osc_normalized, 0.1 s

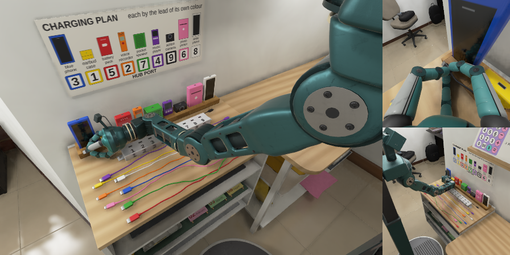R 616 309 38, 46 74 -49, 51 -67 -54, 4, tips 0 -1 144, 13 7 150, -12 7 151. Base. Camera 10 283 592, 61 -42 -67, -55 -83 1

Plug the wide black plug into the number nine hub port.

[-0.006, 0.001, 0.006, 0.000, 0.000, 0.000, 0.78, 0.000, -0.011, 0.004, 0.000, 0.000, 0.000, 0.000, 0.006, 0.000, 0.000, 0.000, 0.000]
